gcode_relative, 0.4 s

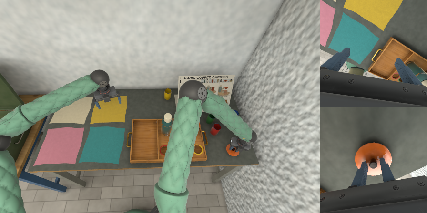R 306 -852 849, 0 0 -100, -62 -79 0, 30. L 737 -146 1127, 0 0 -100, 0 -100 0, 110. Base. Camera 120 -213 1902, 53 -22 -82, -34 -94 3

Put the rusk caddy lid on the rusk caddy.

T1 G91 G1 X0.0 Y-0.4 Z0.1 A0.0 B0.0 C0.0 S0.4
